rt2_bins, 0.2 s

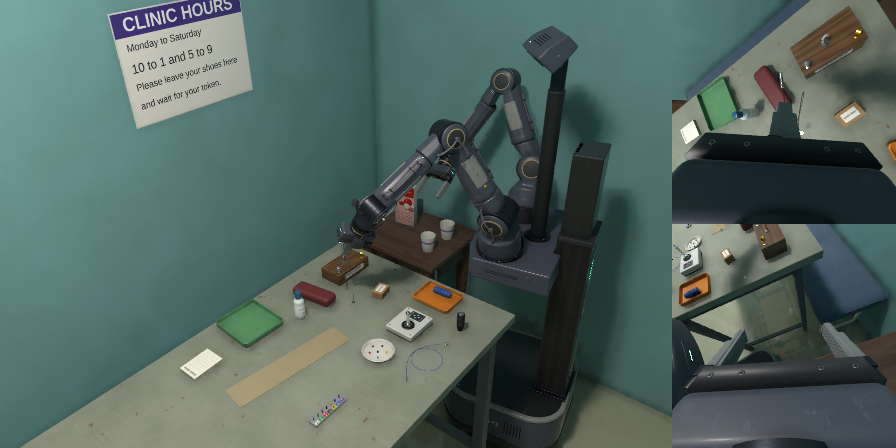R 419 -65 953, 22 72 -65, 89 -42 -16, 110. L 461 515 1003, 53 -6 -85, -64 -68 -36, 0. Base. Camera -372 1792 1994, 48 -72 -50, -85 -52 -7

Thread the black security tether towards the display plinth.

0 128 128 128 128 128 128 0 133 122 97 123 126 124 255 128 128 128
